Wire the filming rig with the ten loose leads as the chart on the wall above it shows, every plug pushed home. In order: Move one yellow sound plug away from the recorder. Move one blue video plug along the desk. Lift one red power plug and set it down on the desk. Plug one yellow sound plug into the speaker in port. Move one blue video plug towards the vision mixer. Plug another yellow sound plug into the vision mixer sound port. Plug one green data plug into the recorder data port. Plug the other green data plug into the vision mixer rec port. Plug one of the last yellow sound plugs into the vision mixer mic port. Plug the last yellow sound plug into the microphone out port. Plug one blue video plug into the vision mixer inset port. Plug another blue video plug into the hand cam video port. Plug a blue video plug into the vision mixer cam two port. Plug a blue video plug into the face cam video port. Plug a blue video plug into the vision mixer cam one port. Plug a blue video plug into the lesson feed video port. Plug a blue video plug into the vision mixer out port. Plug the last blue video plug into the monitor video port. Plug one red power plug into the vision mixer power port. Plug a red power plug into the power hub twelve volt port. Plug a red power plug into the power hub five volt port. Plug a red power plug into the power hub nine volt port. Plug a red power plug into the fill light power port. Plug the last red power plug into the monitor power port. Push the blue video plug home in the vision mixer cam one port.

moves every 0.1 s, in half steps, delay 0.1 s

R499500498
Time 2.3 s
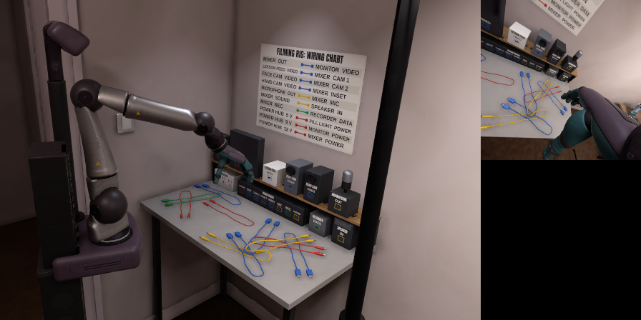C520 R497636571500600500593500536096t515488623i521606624m504606625r487607622l472604602e388563546

R499496498
R499486498e500486500
R500470498e500470500
R500452498e500454500
R500438498e498446501
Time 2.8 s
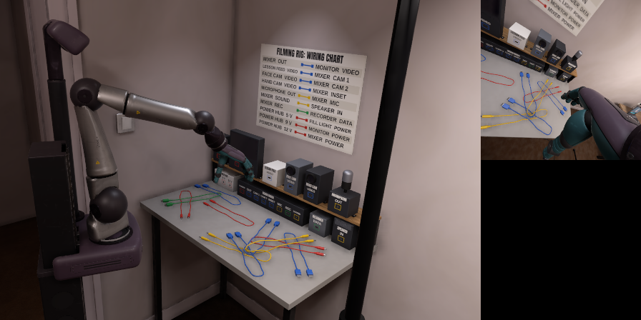C520 R497634571500600500593500536096t515488623i521606624m504606625r487607622l472604602e387562546

R499430498e498444501
R499432498e498442501
R499438498e498442500
R500442498e500442500
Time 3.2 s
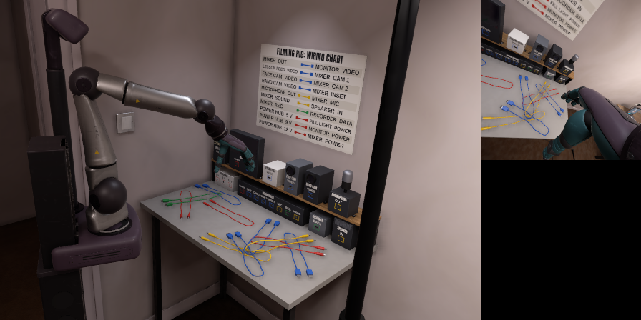C520 R497624571500600500593500536096t515488623i521606624m504606625r487607622l472604602e387554546

R500442498e500442500
R500444498e500442500
R498442500e500442500
R498442500e500442500
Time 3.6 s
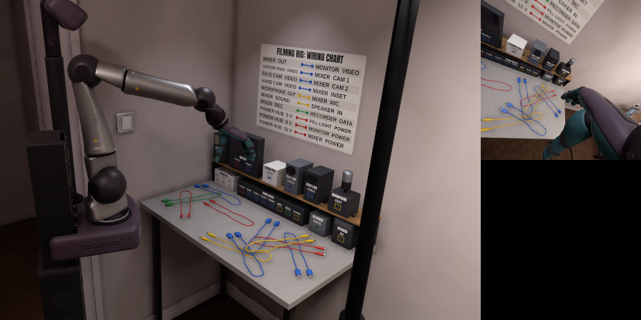C520 R497615571500600500593500536096t515488623i521606624m504606625r487607622l472604602e387545546

R499442498e500442500
R499442498e500442500
R499448498e502442499
R499460498e503446497
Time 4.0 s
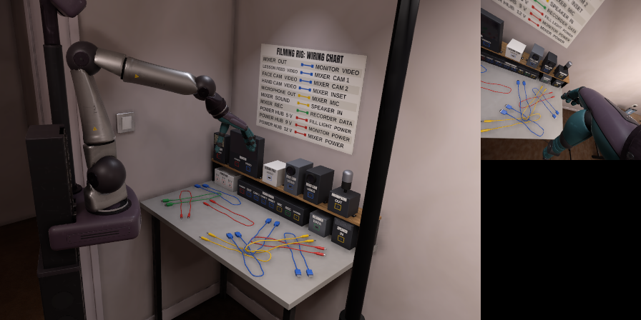C520 R497606571500600500593500536096t515488623i521606624m504606625r487607622l472604602e387536546

R500476498e505462497
hold
hold
R499496498
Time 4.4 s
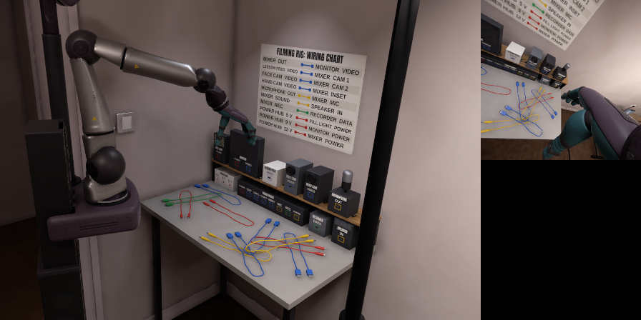C520 R497602571500600500593500536096t515488623i521606624m504606625r487607622l472604602e388529546

hold
hold
hold
B501500501
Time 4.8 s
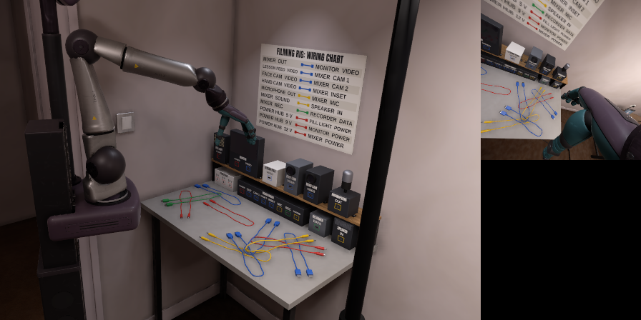C520 R497601571500600500593500536096t515488623i521606624m504606625r487607622l472604602e388529546

B505504509
B514510524
B524518541
B533524555
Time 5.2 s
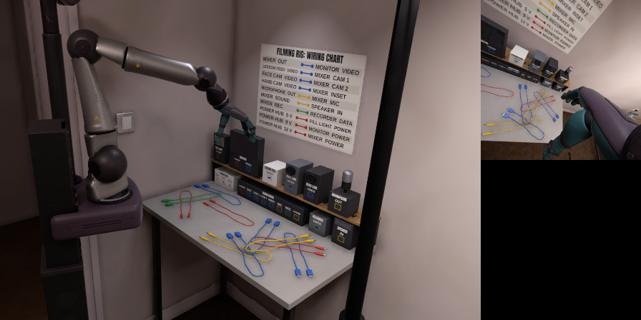C520 R497601579500600500592500540096t515488623i521606624m504606625r487607622l472604602e389529549

B538529565
B541531569
B540531569
B536528563
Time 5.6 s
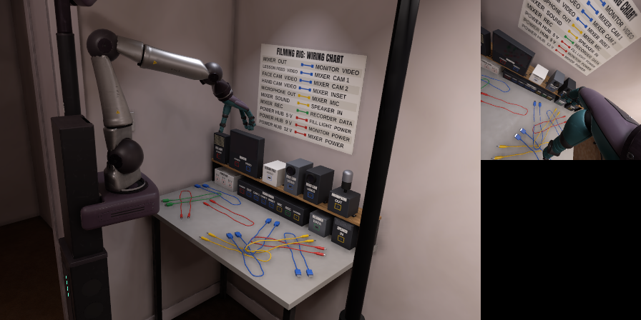C520 R497601617500600500582500557096t515488623i521606624m504606625r487607622l472604602e395529565

B530523553
B522516539
B512509522
hold
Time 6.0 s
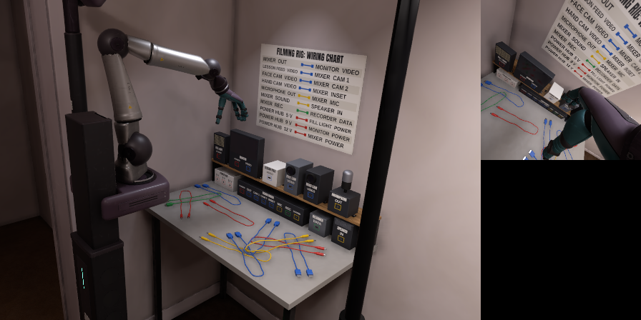C520 R491601645500600499574500568096t515488623i521606624m504606625r487607622l472604602e398529581

hold
hold
hold
hold
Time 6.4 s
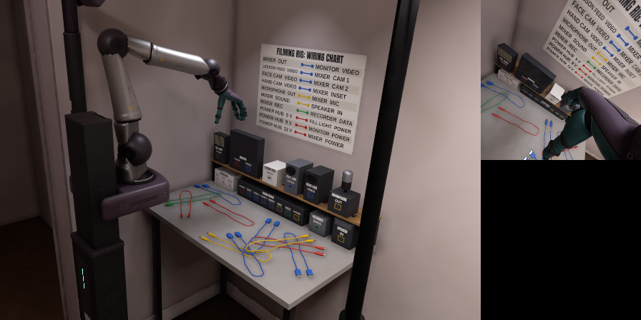C520 R491601645500600500573500568096t515488623i521606624m504606625r487607622l472604602e398529582

hold
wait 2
Ri499500500m500493500r500499500
Ri497500500m500467494r500480501l501492504
Ri495500500m501444473r501448487l503463506
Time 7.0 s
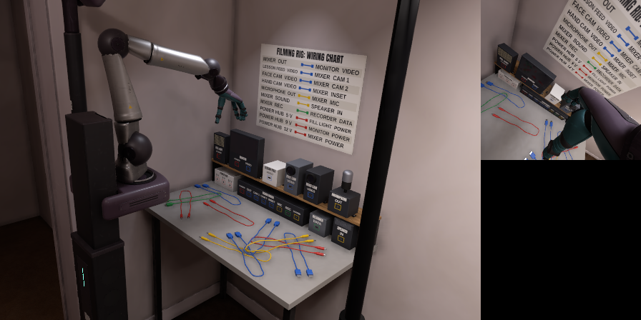C520 R491601645500600500573500568096t515488623i521606624m504605625r487606622l472604602e399529582

Ri495500500m502449457r502437457l507439486
Rm501472460r502457447l506446460
Rr502485460l505472455
Rm501498492r501499486l501496473
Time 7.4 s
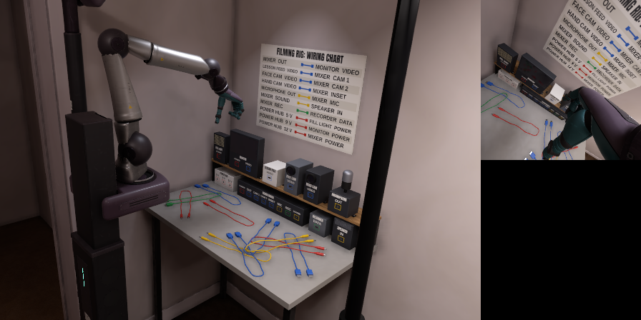C520 R491601645500600500573500568072t515488623i516605624m505545585r489541584l478543590e399529582

Rm501499495r500500498l500500491
Rr500500498
R499506498502500500500t500511501i500484500m500500497r500500497l500500496
R496520499503502503500t500512501i500483498
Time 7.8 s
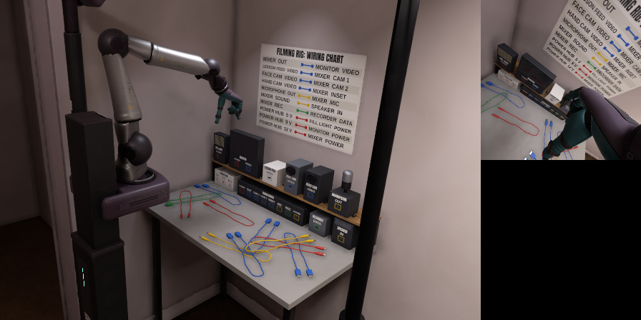C520 R491601645500600500573500568072t515488623i515605624m506544575r490540569l479538563e399529582

R489546502509504506500t500513501i500485495
R481576504515506508500t500510496i501486483
R472606504522508511500t500511490i501488486
R468630505525510514500t500513483i501490490
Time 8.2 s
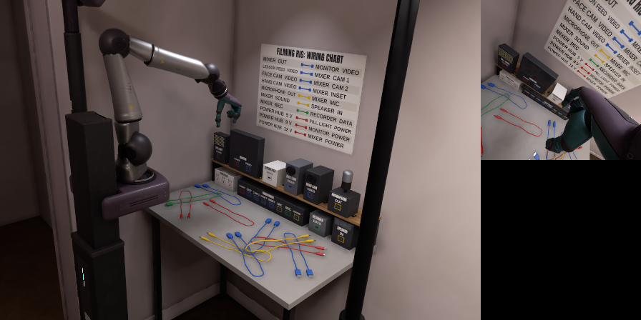C520 R490607646498600503574499567046t515503624i515583618m506544574r490540566l479539560e400529581

R468632505525512514500t501510486i501492498
R472614504522510511500t501511491i501494499
R477592501519510508500t500505499i501497499
R481576502515508506500t501513496i502487495m500500498r500501498l500501498
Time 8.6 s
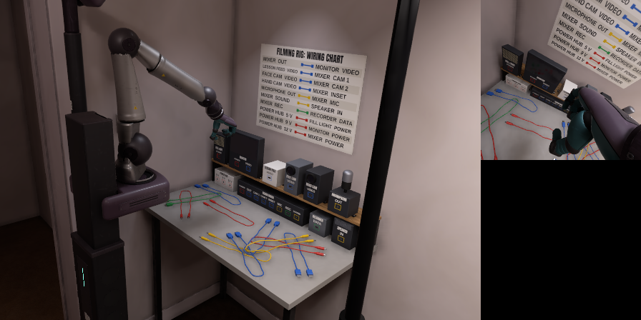C520 R485626648491598517578496563025t516517607i517571608m506544574r490540566l479539560e409528580

R482570500513508505500t500503499i500499500m500499500r500501500l501500500
R484564500511506505500m500500501l500500501e572504490
R485558501511506507500t500498501m500500501r500500501l500500501e570506490
R485552501511504507500
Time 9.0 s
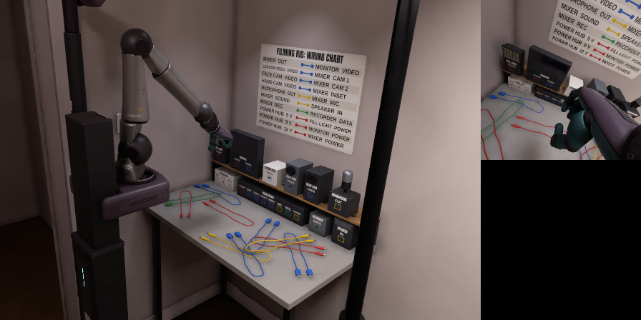C520 R482638649489596525580494559015t517525606i517567607m506543574r490540566l479539559e418528579

R485550501511504505500
R487548501509504504500
R488550499510506502500
R485566503513508505500
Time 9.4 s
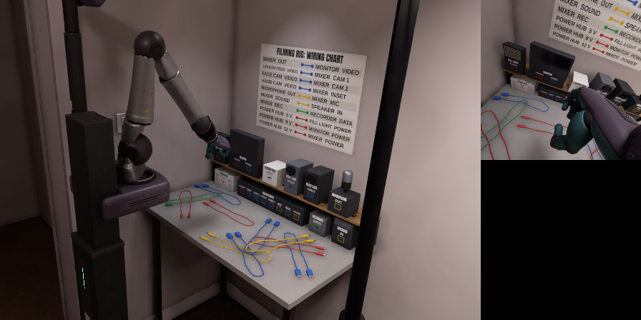C520 R479646650486594531582493557017t517524606i517569607m506543574r490540566l478539560e428529579

R476598505521510509500e616540574
R470628505524514510500e652570616
R468646505526516510500e667606654
R467650502527516508500e658640677
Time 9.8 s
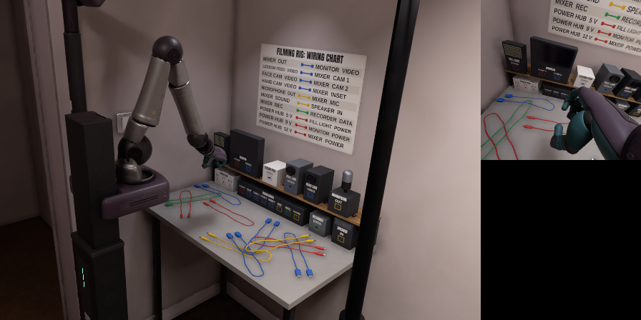C520 R476658652483590541584492553017t517524606i517569607m506543574r490540566l478539560e444534588

R465642500525516508500e646666664
R467624500523514505500
R473594500519510505500
R482564500514508503500
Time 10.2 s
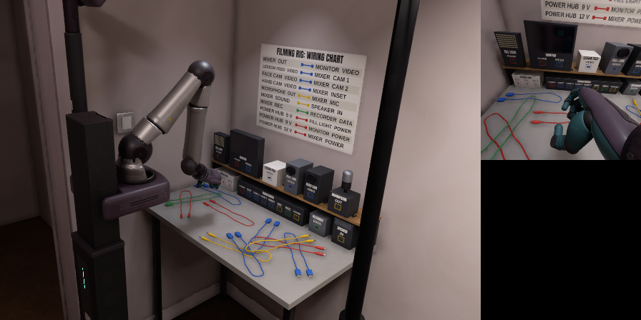C520 R471680653482582554589490545017t517524606i517569607m506543574r490540566l478539560e468556613

hold
hold
R498504500502500500500
hold
